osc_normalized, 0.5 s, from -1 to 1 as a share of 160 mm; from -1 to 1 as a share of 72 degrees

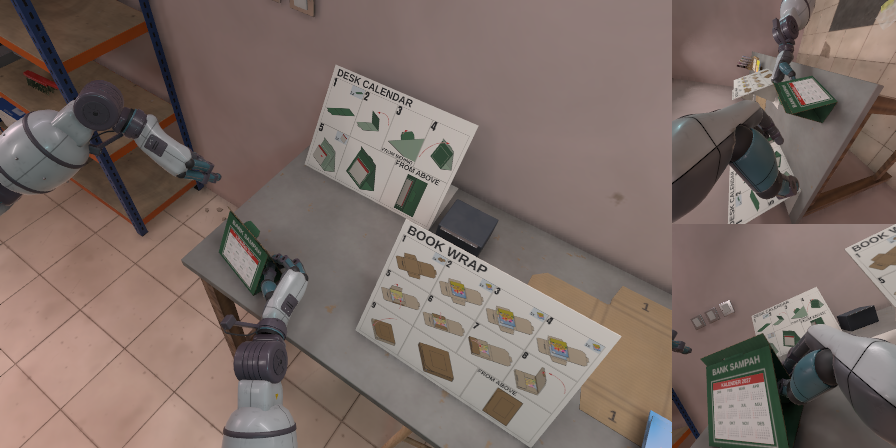R 768 229 58, 24 87 -43, 93 -8 35, 0, tips 22 50 153, 30 67 154, 6 66 155. L 746 486 192, 65 14 -75, -14 99 6, 41, tips 21 -16 153, 21 -101 155, 9 -54 93. Base. Camera 513 -287 958, 39 46 -79, 79 -61 3

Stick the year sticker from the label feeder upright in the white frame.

[-0.023, -0.004, -0.002, 0.001, -0.003, 0.000, 1.00, 0.000, 0.000, 0.000, 0.000, 0.000, 0.000, 0.000, 0.000, 0.000, 0.000, 0.000, 0.000, 0.000, 0.000, 0.000, 0.31, 0.000, 0.000, 0.000, 0.000, 0.000, 0.000, 0.000, 0.000, 0.000, 0.000, 0.000, 0.000]
